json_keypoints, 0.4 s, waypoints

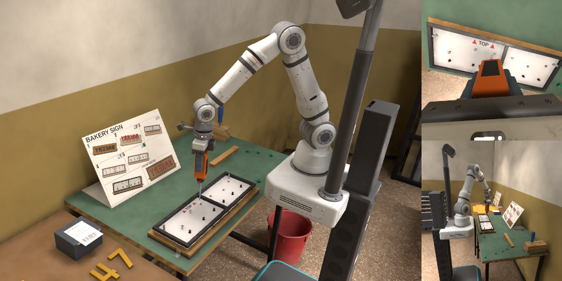R 359 350 1038, 0 0 -100, 34 -94 0, 42. Base. Camera -340 1349 1762, 49 -74 -45, -82 -58 6
{"arm": {"points": [359.0, 349.7, 1158.1, 348.4, 379.1, 1038.2, 369.3, 320.9, 1038.0]}, "base": [0.0, 0.0, 0.000]}

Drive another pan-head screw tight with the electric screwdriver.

{"arm": {"points": [358.0, 409.3, 1161.5, 348.9, 433.7, 1041.5, 366.5, 385.0, 1041.5]}, "base": [-0.1, 0.1, 0.000]}
